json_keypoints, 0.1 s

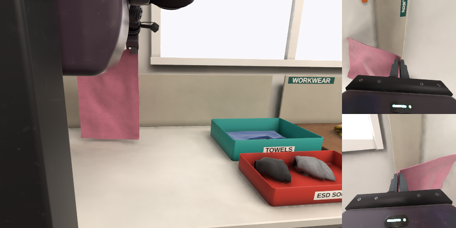R 613 -130 1239, 82 -1 -58, -58 0 -82, 4. L 608 96 1240, 82 0 -57, 57 -1 82, 4. Base. Camera -374 -174 1210, 96 -12 -25, -12 -99 2
{"right": {"points": [514.8, -128.8, 1308.4, 619.7, -130.0, 1249.0, 605.8, -129.9, 1229.3]}, "left": {"points": [509.6, 96.4, 1307.8, 615.2, 95.9, 1249.6, 601.5, 96.1, 1229.7]}, "base": [0.0, 0.0, 0.000]}

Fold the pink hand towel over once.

{"right": {"points": [514.8, -129.2, 1308.0, 618.7, -130.4, 1247.1, 607.2, -130.3, 1230.8]}, "left": {"points": [509.9, 95.5, 1307.7, 614.5, 95.1, 1248.0, 603.1, 95.2, 1231.5]}}
